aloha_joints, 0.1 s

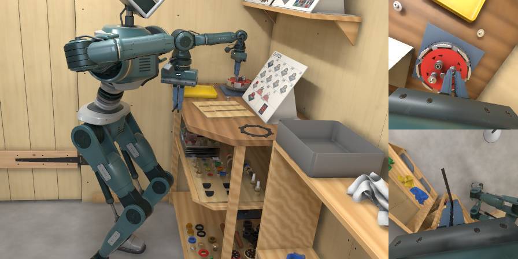R joints 130 73 -115 112 -74 99 -60, 381 -356 1027, 0 0 -100, -99 -13 0, 4. L joints 76 81 -64 60 -98 100 14, 381 664 947, -1 -1 -100, -59 81 0, 8. Torso joints 343. Base. Camera 758 -1472 1388, -25 90 -35, 95 30 7
[1.320, 1.415, -1.114, 1.039, -1.706, 1.738, 0.237, 0.07, 2.277, 1.279, -1.999, 1.958, -1.299, 1.736, -1.045, 0.04, 0.343, 0.000, 0.000, 0.000]

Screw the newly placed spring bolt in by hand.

[1.310, 1.418, -1.104, 1.040, -1.704, 1.731, -0.279, 0.00, 2.277, 1.278, -1.999, 1.957, -1.299, 1.735, -1.045, 0.00, 0.343, 0.000, 0.000, 0.000]
